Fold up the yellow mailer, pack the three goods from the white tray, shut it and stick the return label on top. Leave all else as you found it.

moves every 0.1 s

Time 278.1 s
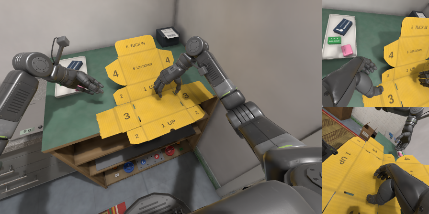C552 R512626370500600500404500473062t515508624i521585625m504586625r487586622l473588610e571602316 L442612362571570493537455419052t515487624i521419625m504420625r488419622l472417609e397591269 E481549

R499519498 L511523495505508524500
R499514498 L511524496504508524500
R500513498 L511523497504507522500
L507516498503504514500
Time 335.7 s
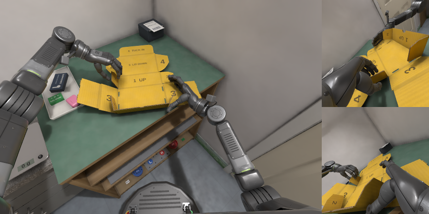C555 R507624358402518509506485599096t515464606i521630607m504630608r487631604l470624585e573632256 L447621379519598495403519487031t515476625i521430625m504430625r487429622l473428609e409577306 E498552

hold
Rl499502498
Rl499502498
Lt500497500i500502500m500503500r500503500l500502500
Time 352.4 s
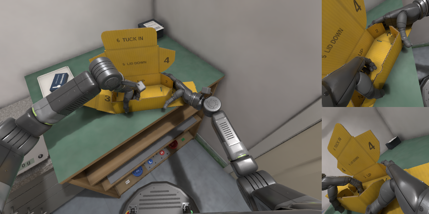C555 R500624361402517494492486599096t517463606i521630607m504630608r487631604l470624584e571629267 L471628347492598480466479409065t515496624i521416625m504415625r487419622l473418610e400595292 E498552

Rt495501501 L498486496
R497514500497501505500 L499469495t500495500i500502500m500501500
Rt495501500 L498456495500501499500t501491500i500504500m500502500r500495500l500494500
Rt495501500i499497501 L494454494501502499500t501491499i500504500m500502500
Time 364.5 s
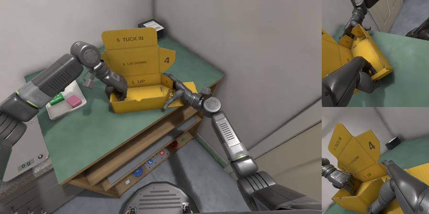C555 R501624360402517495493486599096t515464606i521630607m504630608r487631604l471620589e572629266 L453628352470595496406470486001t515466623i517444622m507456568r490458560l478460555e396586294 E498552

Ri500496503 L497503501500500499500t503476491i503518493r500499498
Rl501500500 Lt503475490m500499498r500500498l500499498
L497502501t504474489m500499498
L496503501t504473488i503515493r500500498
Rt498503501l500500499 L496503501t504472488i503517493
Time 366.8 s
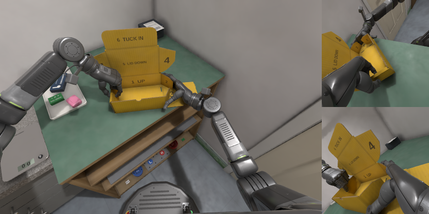C555 R500624360402517495493486599096t515463605i521630607m504630608r487631604l471619589e572629266 L452620352490599498401490486005t515467623i516441624m507454563r490455558l478459552e391587289 E498552

L494500501503500481500
Rt498504503i500495502 L495502501502500486500t500501501i499498501m500503511r500505508l501502508
Lt499503501i499496501m500502508r500503505l500501505
Lt500503501l500501504
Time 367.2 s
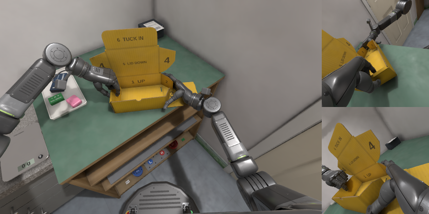C555 R501624360402517495493486599096t515463606i521630606m504630608r487631604l471618590e572629266 L452619352509600501401509486006t515468624i515437625m507457571r490459564l479461557e388590284 E498552

Rt499504503 Li500498501m500500502r500500502l500500502
Ri500496503 Lm500500502
Li500501500
Ri500496504 L498503502t500495500m499500502r500501501
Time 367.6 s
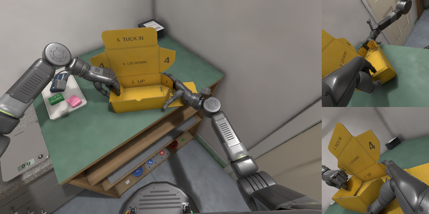C555 R500624360402517495493486599096t515464606i521630606m504630608r487631604l471618590e572629266 L452619352509600502401509486010t515470624i515434626m507456573r490459565l478461559e388590284 E498552

L499505501
L499506501
Ri500495503 L499506501t500496500
Rl501500500 L498507501t500496499i501507498
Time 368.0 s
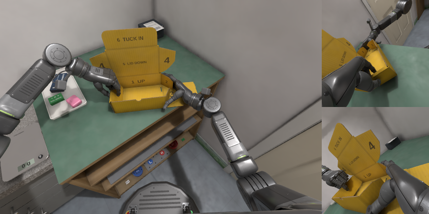C555 R500624361402517495493486599096t515464606i521630607m504630608r487631604l471618590e572629266 L452620352509600502401509486006t515466625i515434626m506457573r490460566l478461559e388590284 E498552

L498510501t501491497i502513497m500500498r500500497l501499498
L498512501t501487495i502516495m500500497
L498514501t501487495m500500497r500500497l501499497
L499516501t501487496m500500497r500500497
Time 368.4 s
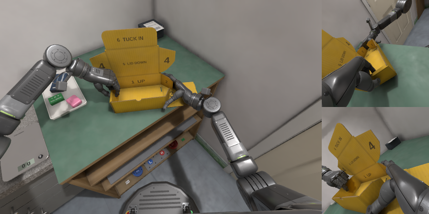C555 R500624361402517495493486599096t515464606i521630607m504630608r487631604l472618590e572629266 L452621352509600503401509486000t516463623i516442624m506455569r490460563l479460557e388591284 E498552

L499517501t501489497i501508498m500500497l500500498
L498519500i502509497m500500498r500500497l500500498
L498520500m500500498l500500498
Rt498503502 L497520500t501487496r500499497l500499498
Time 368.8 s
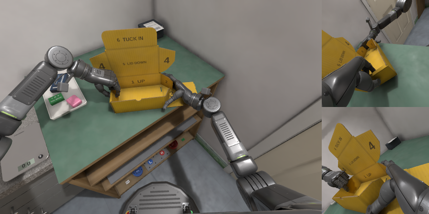C555 R500624361402517495493486599096t515464607i521630607m504630608r487631604l472618590e571629267 L452622353509600503401509486002t516465624i517444623m506452564r490460560l479460554e388591284 E498552

hold
L496519500m500502500r500499498l500499498
Rl500501499
Rt499503501 Lr500499498l500499498
Ri501494504 L496519500
hold
Lr500498499
hold
Lt500488496i500505498r500499500
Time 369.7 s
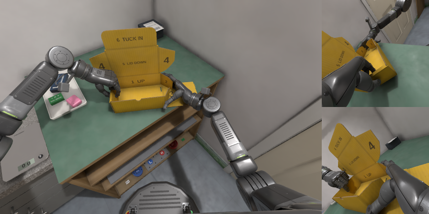C555 R500624361402517495493486599096t515463605i521630607m504630608r487631604l471619589e571629267 L452622353508600504401509487003t516466624i517444623m506452563r490457556l478458551e388591285 E498552

Lt500496499i500502500m500501500r500501500
L496520500t500501500i500499500m500500501e501503499
Rt498504503l500499501 Lm500500501r500501500
Lt500500499i500497500
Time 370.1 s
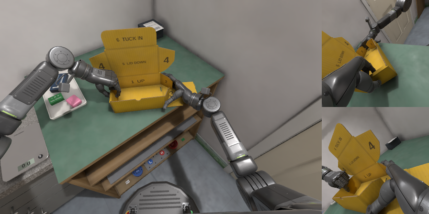C555 R500624361402517495493486599096t515464606i521630607m504630608r487631604l471619589e571629267 L452622353508600504401509487007t515470625i517444623m506453562r490458556l478458551e388591285 E498552

hold
Lt500501500m500500502r500500501l500500501
hold
Lm500500503
Li500501500
Lm500501504
hold
Rl500501499 Lm500501505
L493520499
Lm500500506
hold
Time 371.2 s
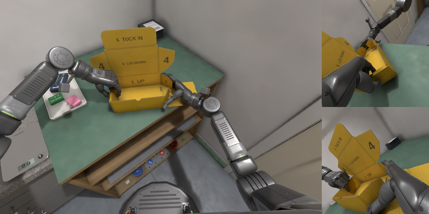C555 R500624361402517495493486599096t515464606i521630607m504630608r487631604l471619589e571629267 L452622353509600504401509487008t515471625i517442623m506453562r490458557l478458551e388591285 E498552

Rt498503503
Lm499500507
Ri500493504
hold
Lm500499508
Rl500499501
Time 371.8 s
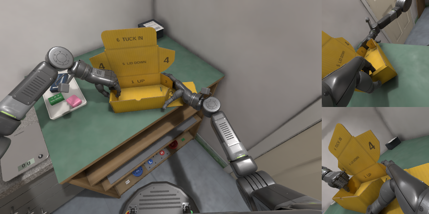C555 R500624361402517495493486599096t515464607i521630607m504630608r487631604l471619589e571629267 L452622353509600504401509487009t515471625i517442623m506453563r490458557l478458551e388591285 E498552

Rt499502501
hold
hold
L495517501t500494500i499498502m500503513r500502509l501503508
Rt498502501i501494505 L495512501m500504512
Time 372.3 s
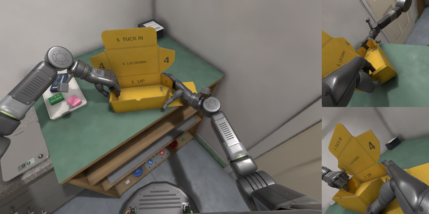C555 R500624361402517495493486599096t515464607i521630607m504630608r487631604l471619590e571629267 L452621353509600504401509487006t515469625i516441625m506454565r491460562l478460556e388591285 E498552

L496509502t500494500i499500502m500503511
L496507502497500500500t500496500i500504501m500501508
Rl500500499 L497508502t499499500i500505500
Rt499502501 Lt500497499i500503499
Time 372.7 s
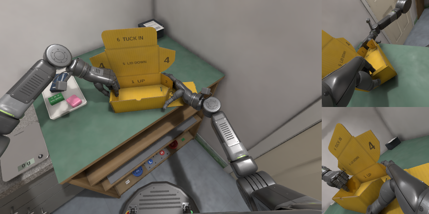C555 R500624361402517496493486599096t515464606i521630607m504630608r487631604l471618589e571629266 L452620353509600503401509487002t515466625i516441627m506457569r490460566l479461559e388590285 E498552

Ri501494504 Lt501485495i502515494m500500503r500500499l500500499
Lt503473489i505526488m500500501r500500497l501500497
Rt499502501l500500501 Lt504466484i507533482m500499498
Ri501494503 Lm500500497r500500497l501499497
Rl500499502 Lm500500497r500500497l501500498
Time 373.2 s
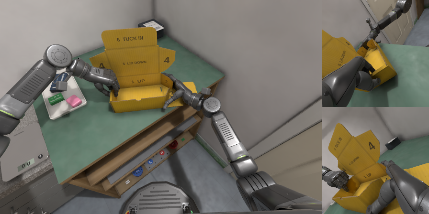C555 R500624361402517496493486599096t515463606i521630607m504630608r487631604l471619589e571629266 L452621353509600502401509487000t516463624i516445625m506455567r491460563l479461556e388590284 E498552

Lt504467484i506529484m500500498l500500498
Lm500500498r500500497l500500498
Lt503472487i505526486m500500498l500500498
L499510501t502475490i504523489r499499497l500499498
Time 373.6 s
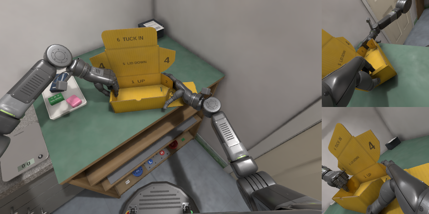C555 R500624361402517496493486599096t515463606i521630607m504630608r487631604l472618591e572629266 L452621353509600502401509486000t516462624i516445625m506455564r491460559l479460554e388590285 E498552

Rt499503502l500501499 L499512501t502478491i504522490m500500498l500499498
L499515501t501480492i503520491
Rl500501498 L499517501t501481493i503519492r500499499l500499499
L499518501l500499499
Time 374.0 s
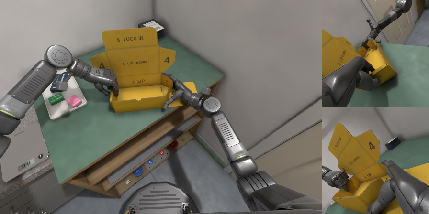C555 R500624361402517495493486599096t515463606i521630607m504630608r487631604l471619590e571629266 L452621353509600502401510486000t516462624i517444625m506454562r490459557l479459552e388590285 E498552

Rl500501499 L499520501t501482493i503518492r500499499
L498520501i503517493r500499499
Rt500503503 L498520501t501482493r500499499
Lr500499499
Lt501482494i502516494
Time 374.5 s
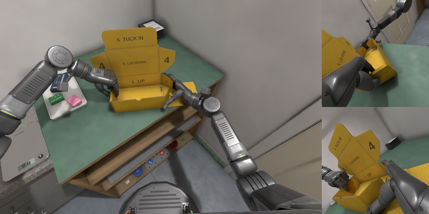C555 R500624361402517495493486599096t515464607i521630607m504630608r487631604l471620589e571629267 L452622354509600503401510487000t516464624i516446625m506454561r490457556l478458551e388591285 E498552

hold
Ri501494504 Li503515494
hold
Rt499502501
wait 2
Lt500491497i500508497
Lt499500500i499500500m500500501
L497520500t500501500i500499500
Rt498502501i501494505 Lt500501500i501498500m500500501
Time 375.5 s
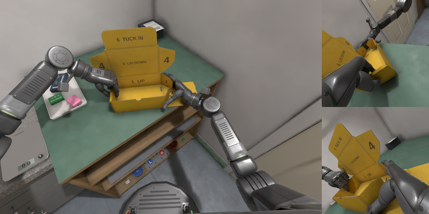C555 R500624361402517495493486599096t515464606i521630607m504630608r487631604l471620589e571629267 L452622354509600503401510487003t516467625i517445625m507454559r490457556l478458551e388591285 E498552

L496519500t501500500i501498500
Lt500501499i500496500m500500502r500500501
Ri500493504 Lt500504499i499493500m500501508r500500503l500500503
Lt499504499i498493500m500502514r500501503l500501503
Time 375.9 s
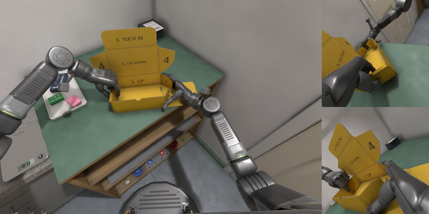C555 R500624361402517496493486599096t515464606i521630607m504630608r487631604l471620589e571629267 L452622354509600504401510487007t516470624i517441625m507455559r490458557l478459552e388591285 E498552

Lm499501516r500502506l501502506
Lt499500500m499500519r500500504l500501503
Lm499499518r500500504l500500503
Lm499497518r500500502l500500502
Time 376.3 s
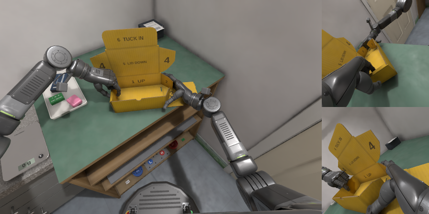C555 R500624361402517496493486599096t515464606i521630607m504630608r487631604l471620589e571629267 L452621354510599505401510487010t515472624i516436625m506458565r490458562l478460557e388591285 E498552

Rt499502502 Lm499496518r500500502
Ri501493504 Lr500500502
Lm500495518l500500501
Rt499502501 Lm500494518r500501501
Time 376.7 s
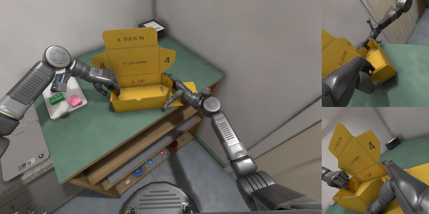C555 R501624362402517496493486599096t515464607i521630607m504630608r487631604l471620589e571629267 L451621354511599505402511486009t515471624i516435625m506459568r490459565l478460558e388591285 E498552

Lm499493519r500501501
Lm498493519l501501501
Rt500502501 Lm498492519
Lm499492519
